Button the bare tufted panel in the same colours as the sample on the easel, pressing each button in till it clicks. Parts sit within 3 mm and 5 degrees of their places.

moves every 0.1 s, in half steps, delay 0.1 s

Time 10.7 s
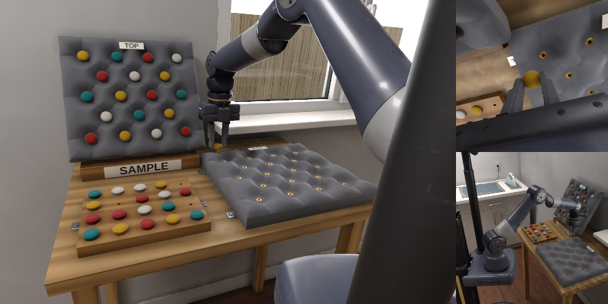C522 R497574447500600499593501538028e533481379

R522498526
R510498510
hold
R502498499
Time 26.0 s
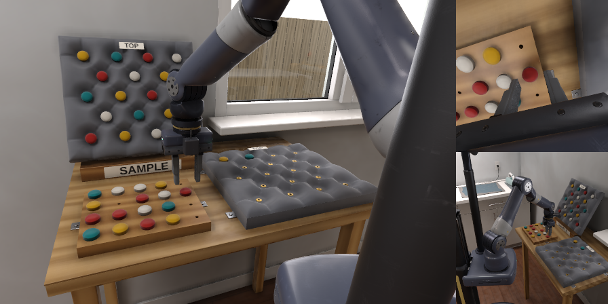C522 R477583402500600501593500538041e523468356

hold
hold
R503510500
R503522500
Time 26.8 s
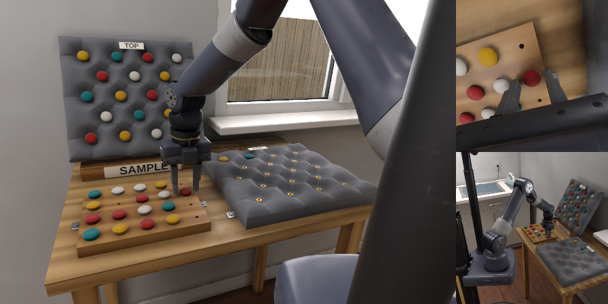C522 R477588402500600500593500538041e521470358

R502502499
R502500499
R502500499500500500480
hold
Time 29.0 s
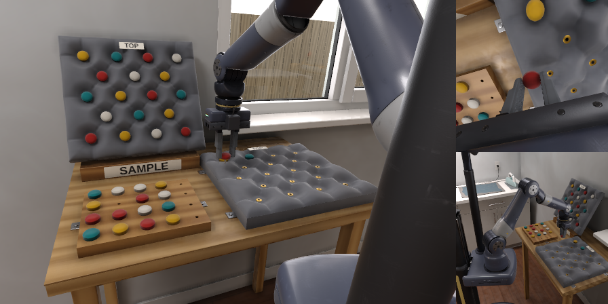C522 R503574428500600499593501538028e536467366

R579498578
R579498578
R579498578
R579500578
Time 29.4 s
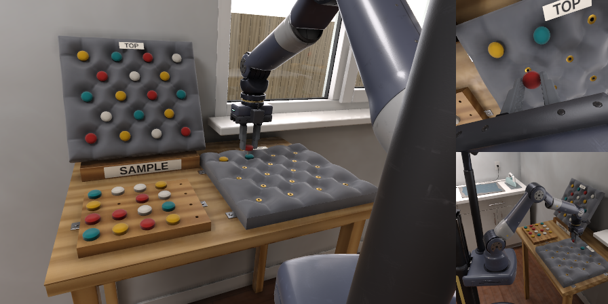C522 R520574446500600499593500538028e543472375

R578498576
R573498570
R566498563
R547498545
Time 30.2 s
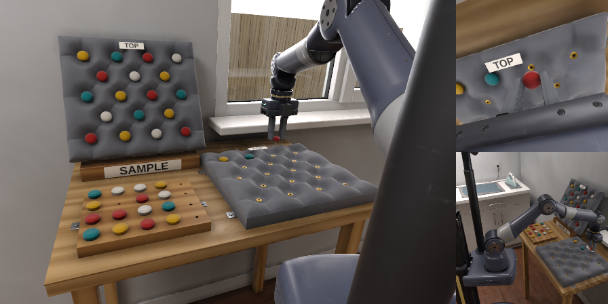C522 R542574468500600500593500538028e554486389

hold
hold
R500498497
hold
R500498497
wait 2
R499522496
R501544494
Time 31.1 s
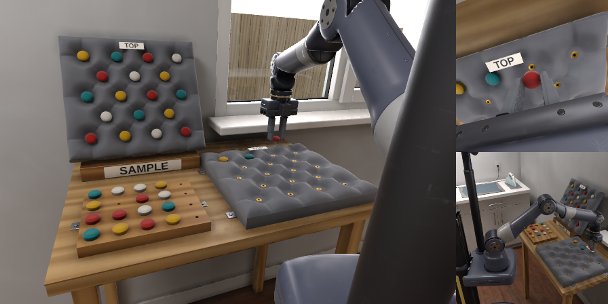C522 R541574468500600500593500537028e554486389

R500546497
R502534499
R500522497
R500514497
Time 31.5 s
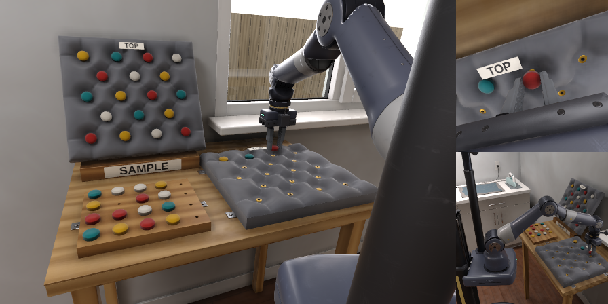C522 R541584467500600499593500538028e553489391

hold
hold
hold
R502498499500500500510
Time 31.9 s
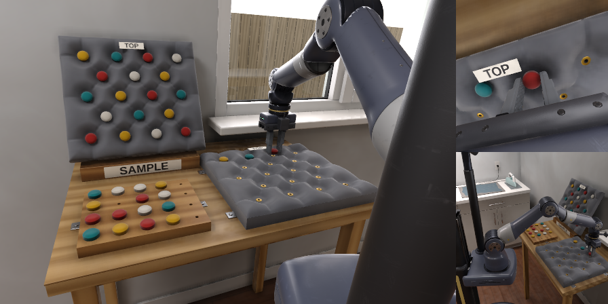C522 R541585467500600500593500538028e553490391

R502498499500500500506
hold
hold
R502498496
R502494496
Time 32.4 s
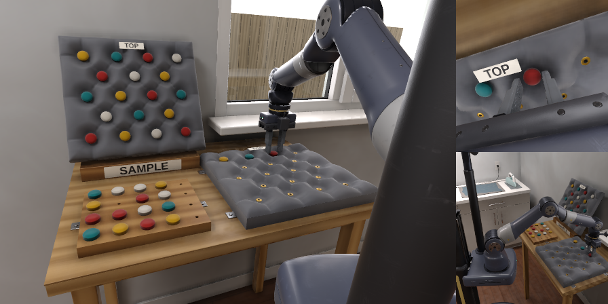C522 R541585467500600500593500538034e553490391

R500492497500500500466
R502492499
R502496499
hold
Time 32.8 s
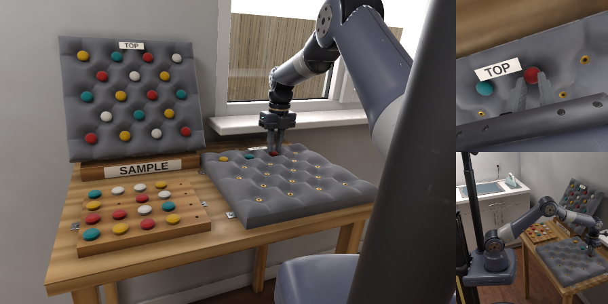C522 R541584467500600500593500537016e553489391

hold
hold
R502502499
R502510499
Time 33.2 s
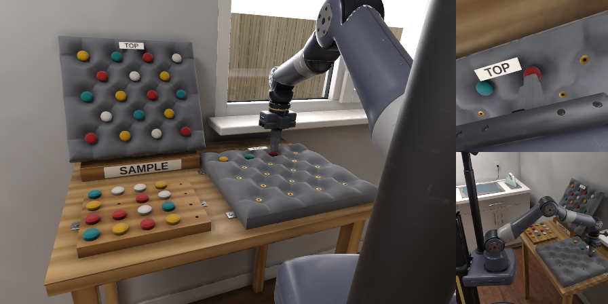C522 R541584467500600500593500537000e553489391

R502514499
R500512497
R502512499
hold
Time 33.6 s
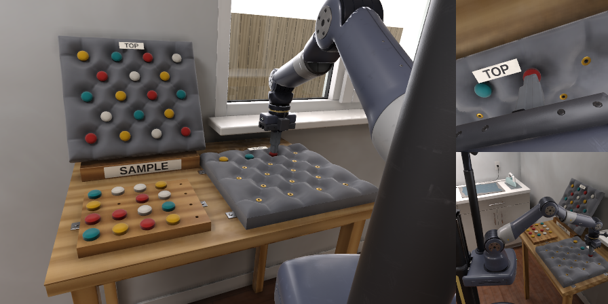C522 R541585467500600500593500537000e553490392

hold
R500492497
R498472494500500500540
R484464482501500502540
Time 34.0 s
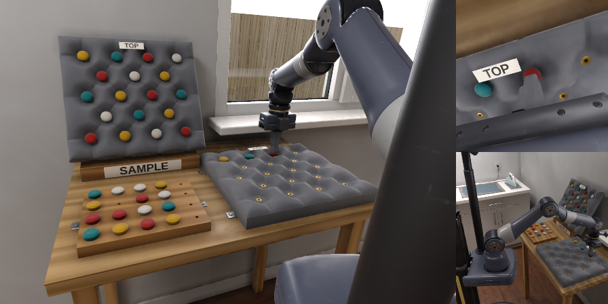C522 R541583467500600499593500537000e553489391

R466472465501500502540
R446482448500500500533
R432488434
R424494427
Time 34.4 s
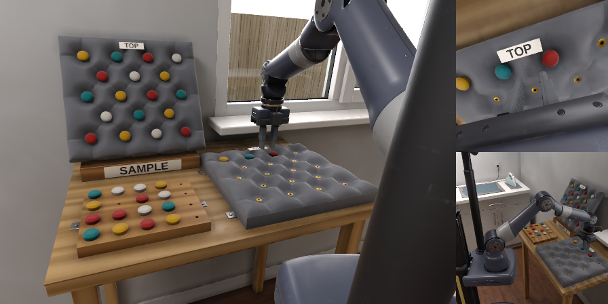C522 R530579456500600500593500538035e548480384

R422496424
R419498423
R420498425
R419498423
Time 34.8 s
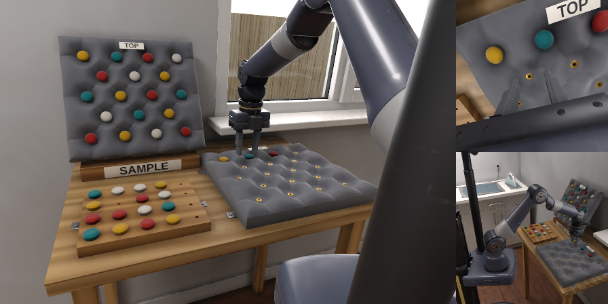C522 R512579440500600500593500537041e540473375

R421498422
R421498422
R422498424
R420498425
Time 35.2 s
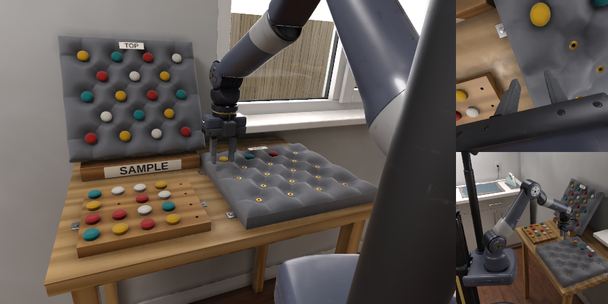C522 R494579424500600500593500537041e531470366

R422500424
R422502424
R422504424
R427508430
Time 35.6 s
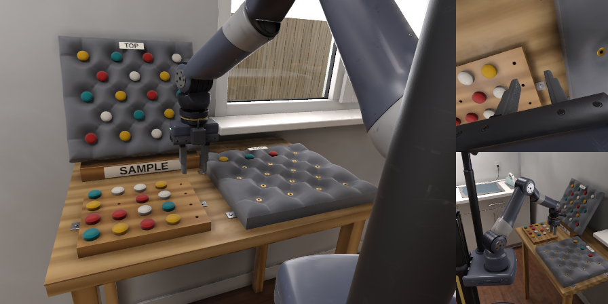C522 R476579407500600500593500537041e523469358

R436514438
R453514455
R473510471
R488504487
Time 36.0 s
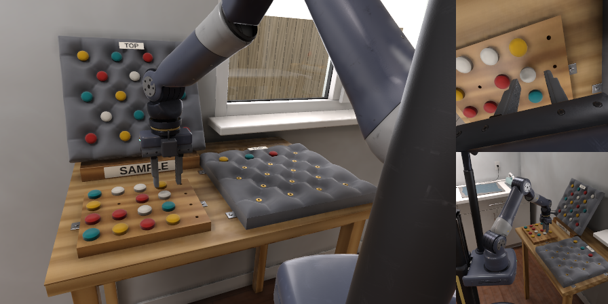C522 R465582397500600500593500537041e517471354

hold
R502498499
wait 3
R503498500
R504498502
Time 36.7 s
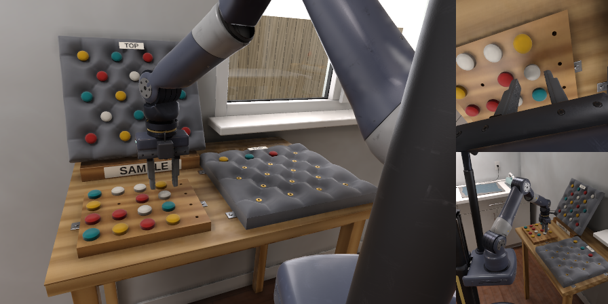C522 R465583397500600500593500538041e516471354

hold
hold
hold
R502510499
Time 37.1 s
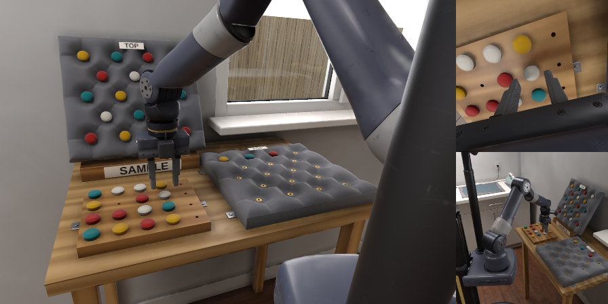C522 R465583397500600500593500538041e516471354

R502522499
R502528499
R502524499
R503516500
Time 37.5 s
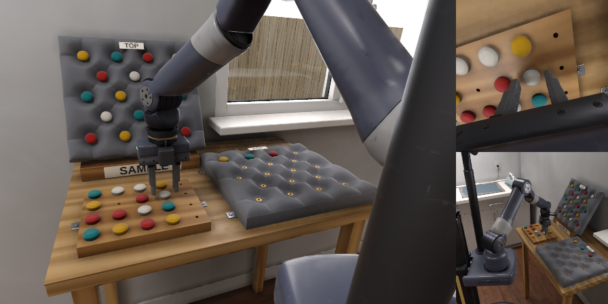C522 R465587397500600500593500538041e515473356

R503508500
R502502499
hold
R502498499500500500480
hold
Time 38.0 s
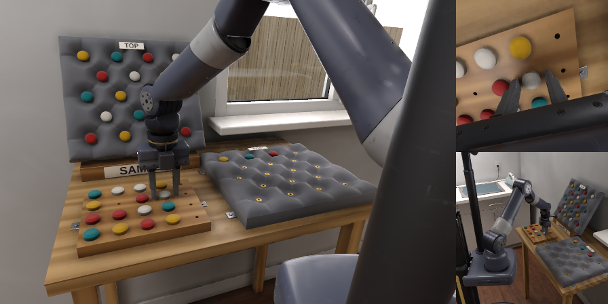C522 R465589397500600500593500538041e514474356

hold
hold
hold
hold
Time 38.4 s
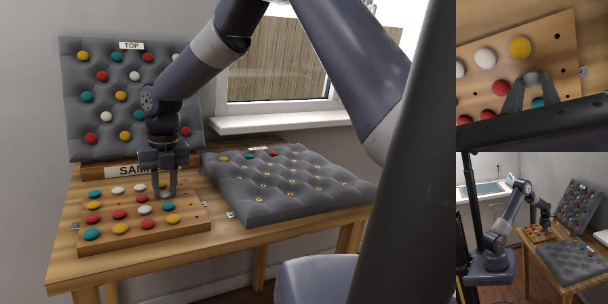C522 R465589397500600500593500538028e514474356

R502496499500500500492
R502486499
R502470499
R502454499
R506446501
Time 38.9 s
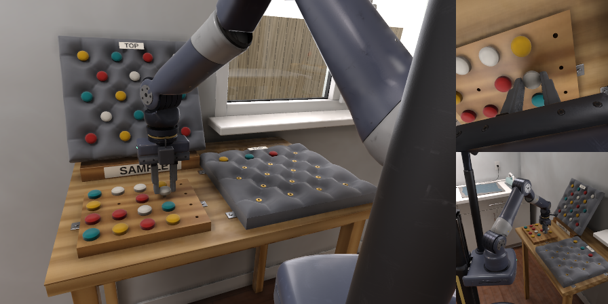C522 R465583397500600500593500538028e516472355

R520450513
R537460529
R558474546
R575484559
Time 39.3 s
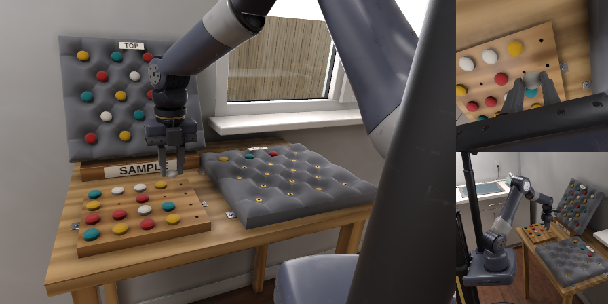C522 R470575401500600500593500538028e521468354

R584494564
R585498566
R585498569
R586498567
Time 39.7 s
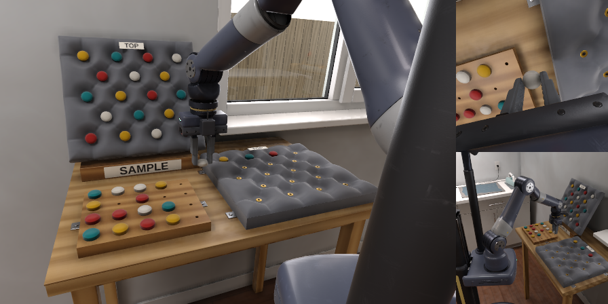C522 R488574416500600499593500538028e529466360

R586498567
R586498567
R585500566
R588500566
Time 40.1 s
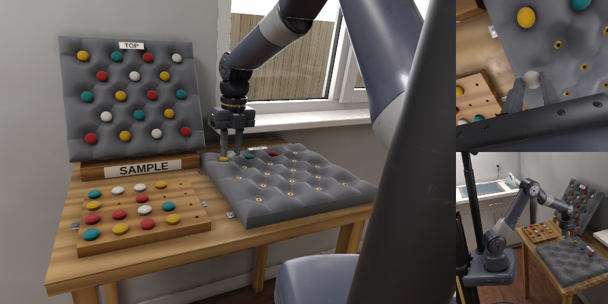C522 R506574431500600499593500538028e537468367

R585498566
R584498564
R585498566
R586498567
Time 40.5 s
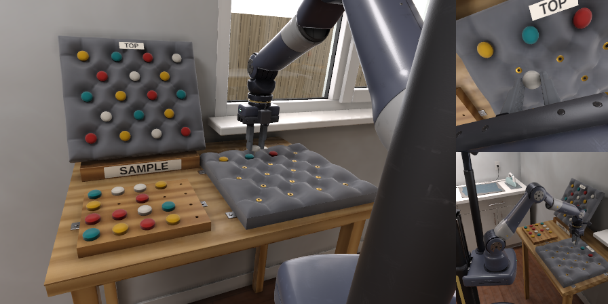C522 R527574447500600499593500538028e548473377

R586498567
R585498566
R584498564
R584498564
